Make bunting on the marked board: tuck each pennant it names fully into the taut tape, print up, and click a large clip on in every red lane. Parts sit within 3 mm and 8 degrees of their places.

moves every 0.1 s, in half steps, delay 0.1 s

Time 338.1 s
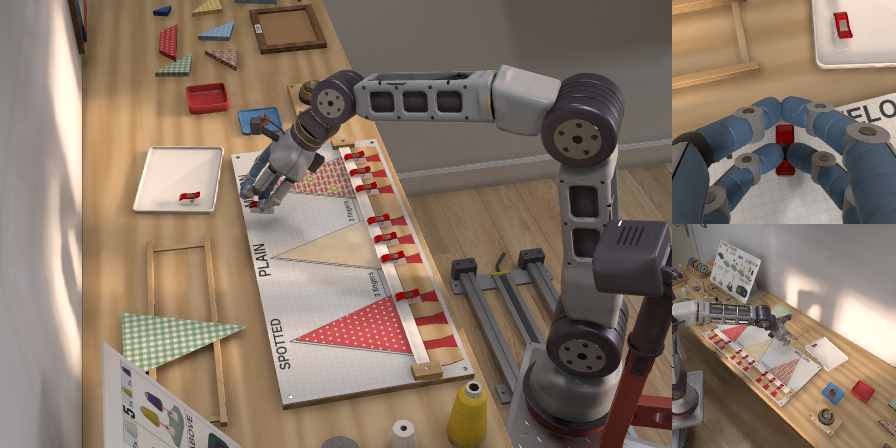C541 R468745549441581501502499600000t518492646i518505647m482509647r482492647e593682515

R586500432499490497500
R586500432498490499500
R586500432500490500500
R585498434501490498500i500496498
R585500434499490497500
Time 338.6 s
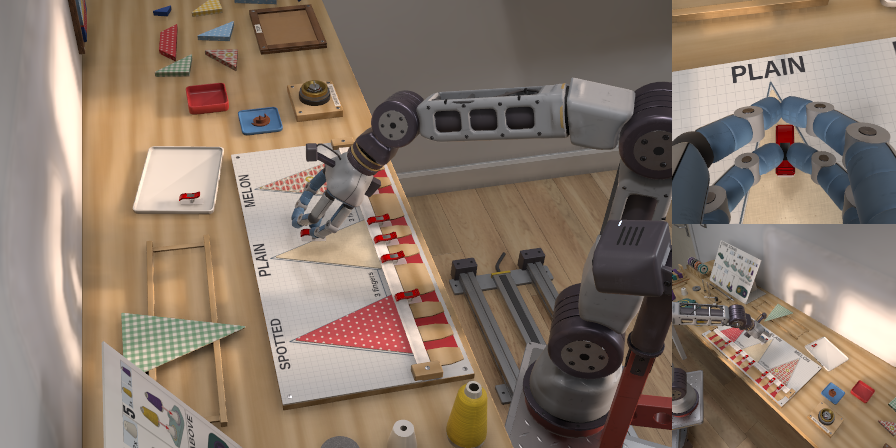C541 R492745531442581496493499600000t518492646i518505647m482509647r482492647e618681506

R585500434498492499500
R586500432498492499500
R586500432500492500500t500503498
R585500434501492498500
R583498433499492497500
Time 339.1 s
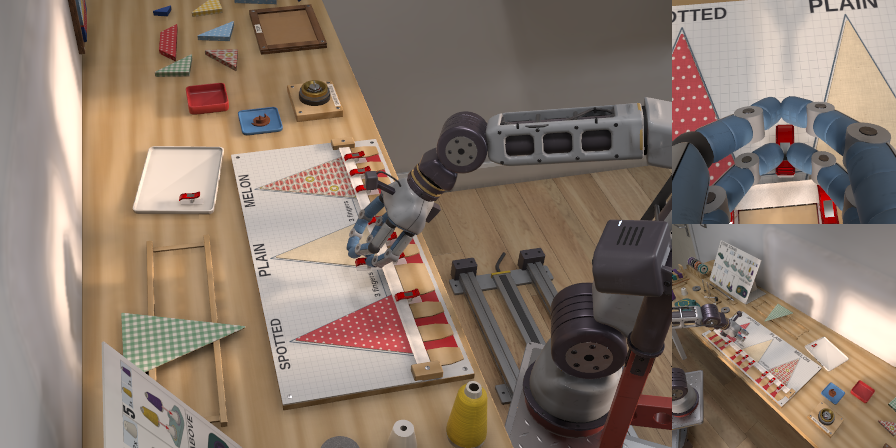C541 R517745511442581492485499599000t518492646i518505646m482509647r482492647e649688504

R583500433498494499500t500502499
R580508434498494499500
R572514441
R551516458
R532516475
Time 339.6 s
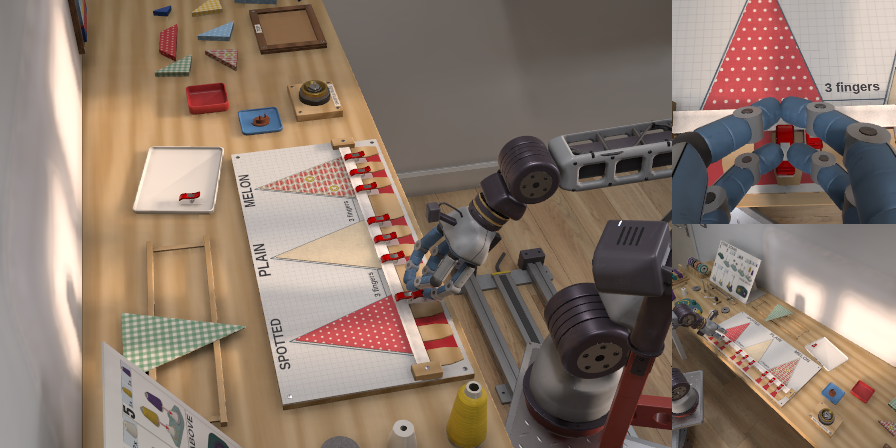C541 R536747496443581489481500598000t518492646i518505646m482509647r482492647e665696516

R514510489
R504504495
R500500500500498500500
R498500499
hold
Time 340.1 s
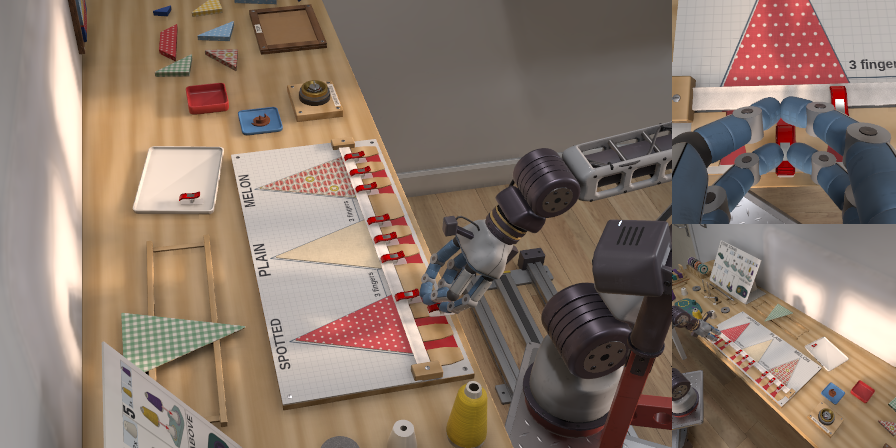C541 R541749492443581488480500598000t518492646i518505646m482509647r482492647e668699523

Ri500497498
R502500501
R510508503
R521518503
R522522504
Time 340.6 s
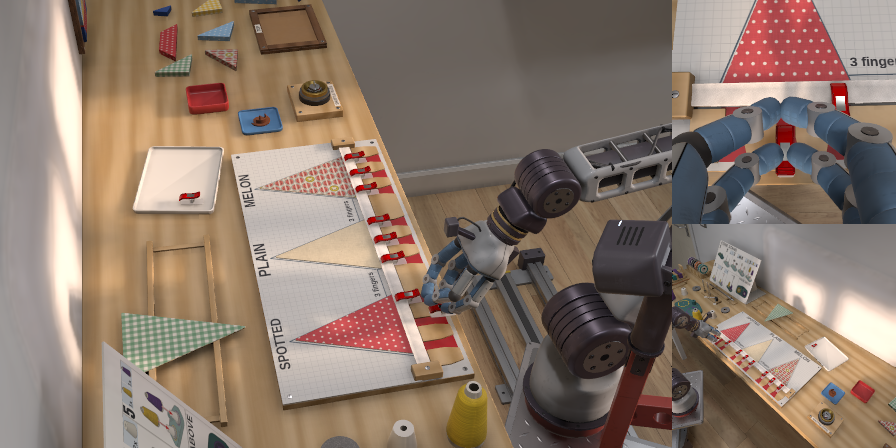C541 R542750493443581488480500598000t518492646i518505646m482509647r482492647e668699523

R516520503
R504514500
R492508498
R476504495
R463502494
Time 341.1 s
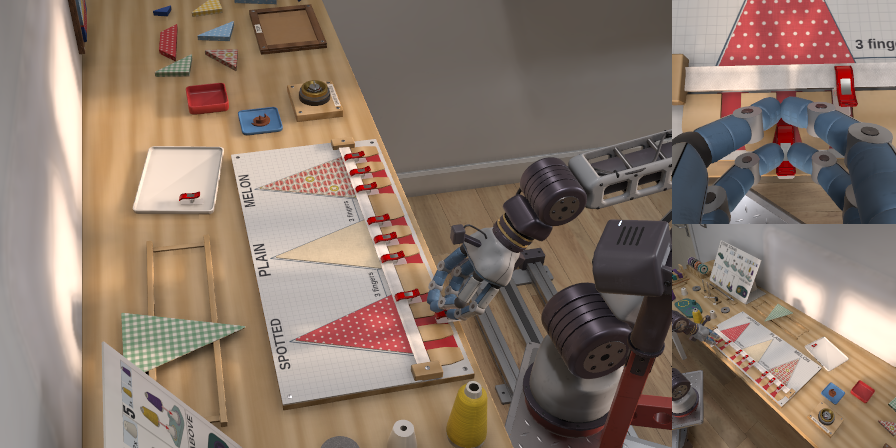C541 R542753492443581488480500598000t518492646i518505646m482510647r482492647e669700523

R458502491
R458502491
R466502493
R474502494
R484502497
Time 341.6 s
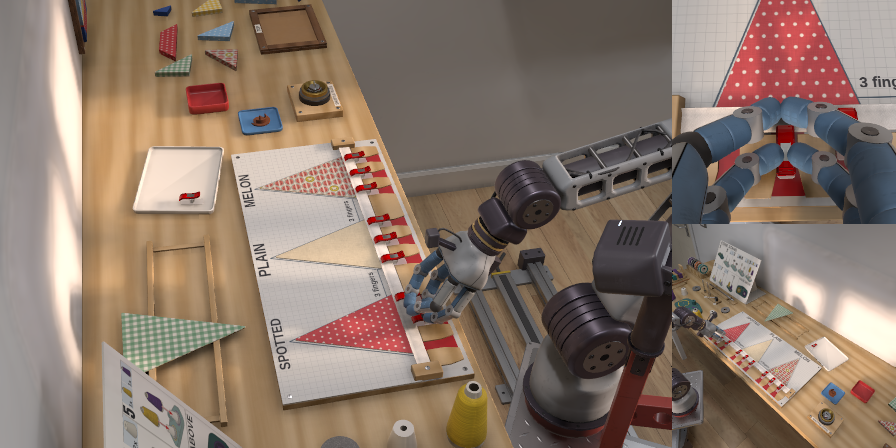C541 R533753491443582488480500598000t518492646i518505646m482510647r482492647e660694520

hold
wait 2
R498500499
Rt500501499i500498499m500495498r500505498
Rt500497500i500504500m500499499r500500499
R500498500t500492501i500510501m500503500r500495500
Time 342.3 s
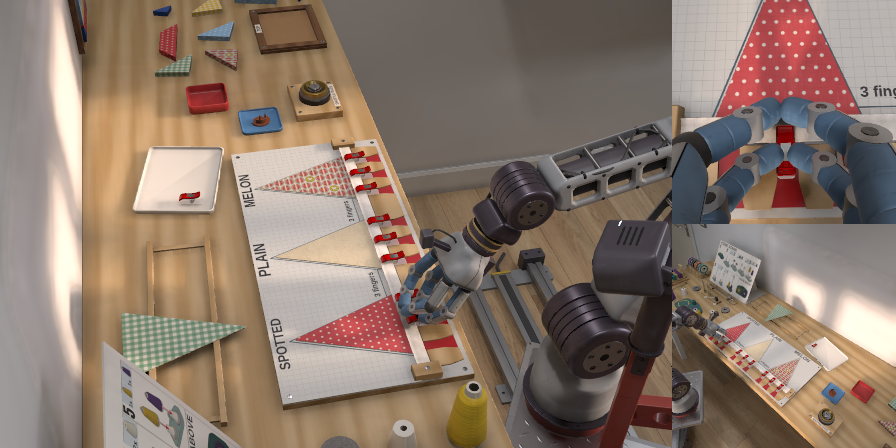C541 R532753490443582488480500598000t518492646i518505646m482510647r482492647e659693520

R500496500t500492501i500511501m500505500r500494500
R504492502i500508501r500494500
R510490503t500499500
R520494505i500501500m500501500
R528500507
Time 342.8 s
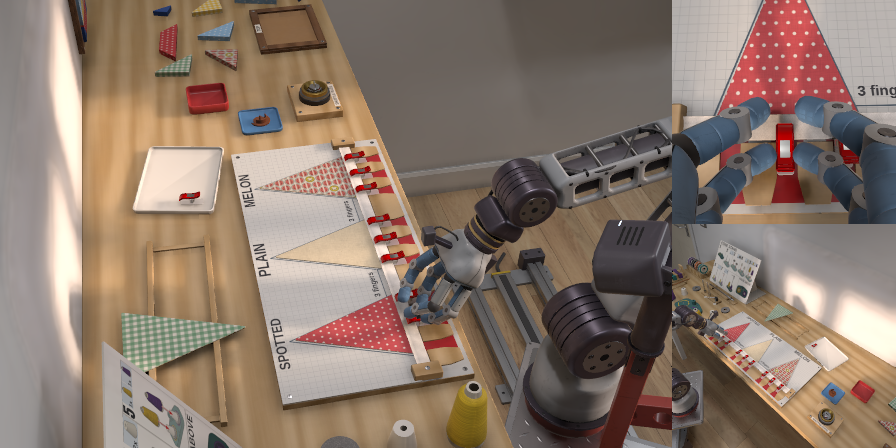C541 R533752491443582488480500598016t518484647i518516647m482514647r482486646e660694520

R528502507i500499500
R522502504t500501500
R513502502
hold
hold
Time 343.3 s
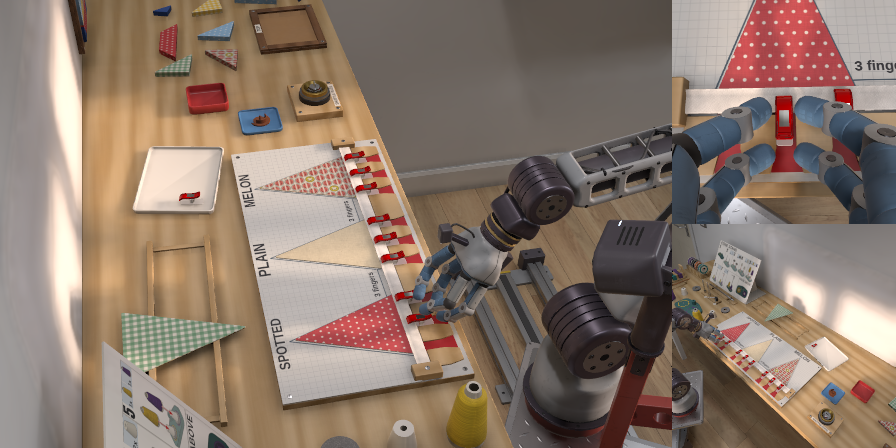C541 R539752492443581488480500598014t518485647i518515647m482514647r482485646e666698522

hold
R498502499t500504500i500496500m500496500r500503500
R497506501t500505500i500494500m500494500r500505500
R499510502t500505500
R499512502t500505500i500494500m500494500r500505500
R496510498t500505500i500494500m500494500r500505500
R492504498t500505500r500505500
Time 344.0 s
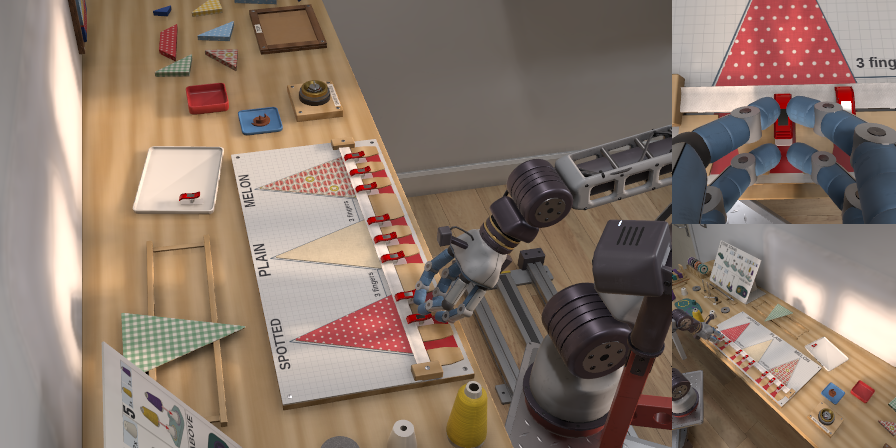C541 R539754492443581488480500598001t518492647i518508647m482508647r482491647e666697522

R490500497t500501500i500498499m500498499r500501500
R490500497t500506498i500490496m500491496r500508497
R490500497t500505498i500492497m500492497r500507498
R490500497r500506497
R489500499i500493497
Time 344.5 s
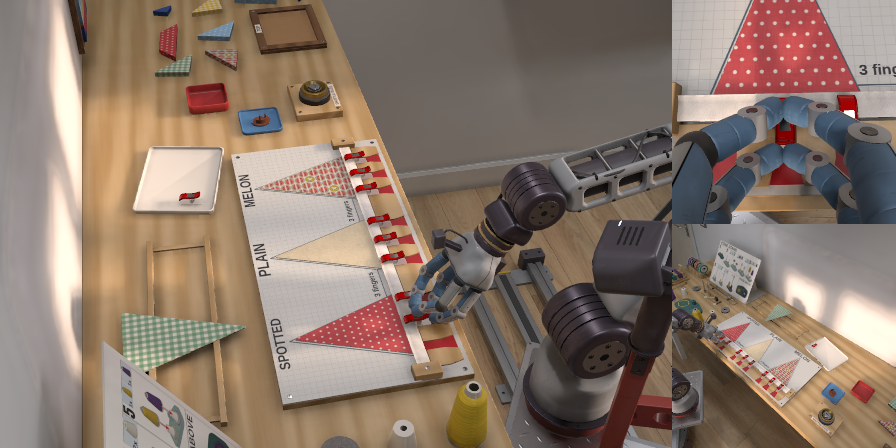C541 R537755492443582488480500598000t518494647i518506647m482505647r482493647e664696521

R486500498
R484500497m500494498r500506498
R500500500500500500500t500504498i500494497m500495498r500506498
R500500500499500502500
Rm500495498r500506498
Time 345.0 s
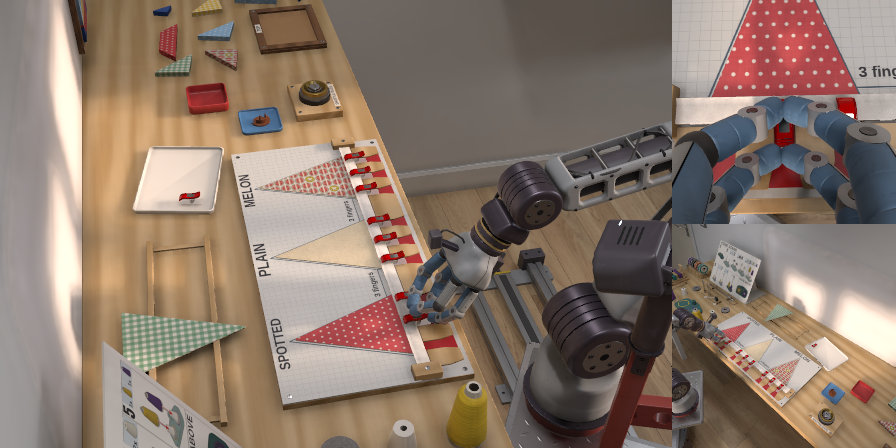C541 R536755492444582489480500598000t518494647i518506647m482504647r482492647e663695521

Rr500505498
Rt500503498m500496498
hold
R498498499i500495498
R506490501t500499499i500499499m500500499r500501499
R513480504t500492500i500508500m500509500r500493500
R493468519t500486500i500515500m500516500r500487500
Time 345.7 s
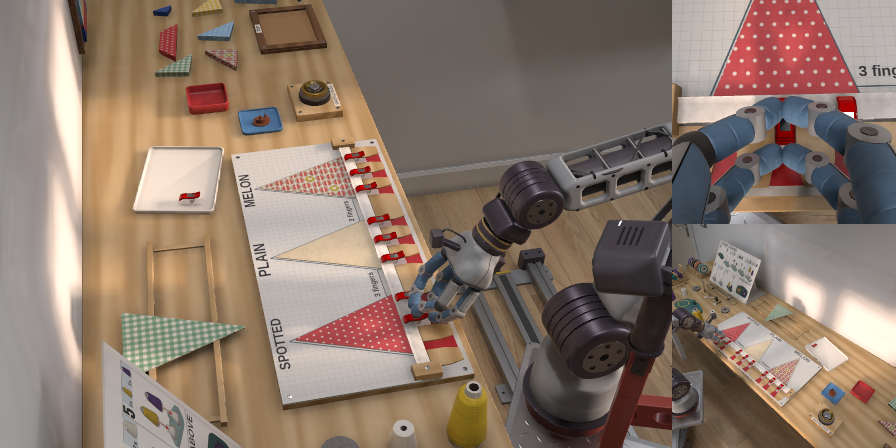C541 R537754492444582488480500598000t518493646i518506647m482505646r482492646e664696521

R462458533500502500500i500515500r500487500
R434470550i500510500
R418488561500504500500i500504500r500496500
R408498567m500501500
R408500567500504500500
